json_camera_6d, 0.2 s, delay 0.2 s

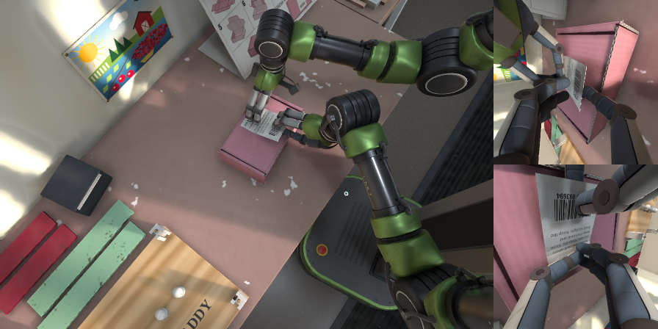R 24 -127 826, -27 77 58, -39 46 -80, 0, tips 0 3 142, 12 9 147, -12 9 147. L 92 -94 789, -64 -16 75, 58 54 61, 17, tips 0 18 146, 12 -17 146, -12 -17 147. Base. Camera 826, -3 -32 -95
{"right": {"position": [0.024, -0.127, 0.826], "rotation": [0.881, 0.438, -0.179, -0.391, 0.461, -0.796], "gripper": 0.000, "thumb": [0.000, 0.003, 0.142], "index": [0.012, 0.009, 0.147], "middle": [-0.012, 0.009, 0.147]}, "left": {"position": [0.092, -0.094, 0.789], "rotation": [0.503, -0.826, 0.257, 0.577, 0.541, 0.612], "gripper": 0.017, "thumb": [0.000, 0.018, 0.146], "index": [0.012, -0.017, 0.146], "middle": [-0.012, -0.017, 0.147]}, "base": [0.000, 0.000, 0.000]}

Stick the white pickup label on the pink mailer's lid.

{"right": {"position": [0.025, -0.125, 0.831], "rotation": [0.879, 0.441, -0.181, -0.396, 0.465, -0.792], "gripper": 0.000, "thumb": [0.000, 0.002, 0.142], "index": [0.012, 0.002, 0.145], "middle": [-0.012, 0.003, 0.145]}, "left": {"position": [0.096, -0.092, 0.788], "rotation": [0.503, -0.825, 0.257, 0.583, 0.543, 0.604], "gripper": 0.017, "thumb": [0.000, 0.017, 0.146], "index": [0.012, -0.017, 0.146], "middle": [-0.012, -0.017, 0.147]}, "base": [0.000, 0.000, 0.000]}
